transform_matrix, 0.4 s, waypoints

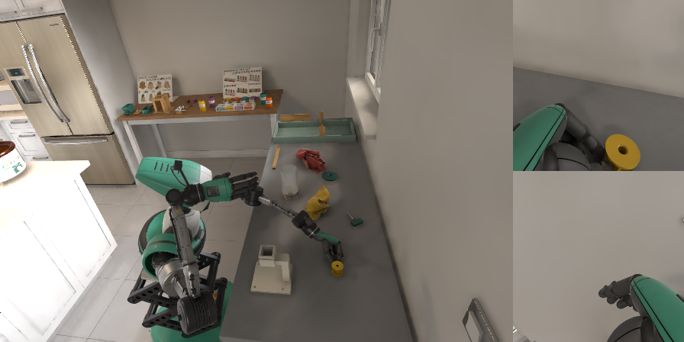R 404 -116 473, 54 82 -20, 84 -50 21, 96, tips 15 -12 123, 21 106 124, 4 106 125, -13 107 122, -28 104 102. L 727 -124 23, 9 -77 -63, -99 -12 0, 0, tips 15 -40 125, 16 -56 126, 6 -44 74, -10 -40 66, -22 -39 60. Base. Camera 559 -909 992, -10 84 -54, 99 5 -12
right matrix: -0.072 0.840 0.538 0.404 0.283 -0.500 0.818 -0.116 0.956 0.211 -0.202 0.473; gripper: 0.096; thumb: 0.015 -0.012 0.123; index: 0.021 0.106 0.124; middle: 0.004 0.106 0.125; ring: -0.013 0.107 0.122; little: -0.028 0.104 0.102
left matrix: 0.076 -0.993 0.093 0.727 -0.627 -0.120 -0.769 -0.124 0.775 0.000 -0.632 0.023; gripper: 0.000; thumb: 0.015 -0.040 0.125; index: 0.016 -0.056 0.126; middle: 0.006 -0.044 0.074; ring: -0.010 -0.040 0.066; little: -0.022 -0.039 0.060
base: 0.000 0.000 0.000

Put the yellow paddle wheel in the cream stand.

right matrix: -0.072 0.839 0.539 0.404 0.283 -0.501 0.818 -0.116 0.956 0.212 -0.202 0.473
left matrix: 0.076 -0.993 0.093 0.727 -0.628 -0.120 -0.769 -0.124 0.775 0.000 -0.632 0.027; thumb: 0.016 -0.048 0.122; index: 0.017 -0.048 0.123; middle: 0.006 -0.044 0.071; ring: -0.010 -0.040 0.063; little: -0.021 -0.039 0.057
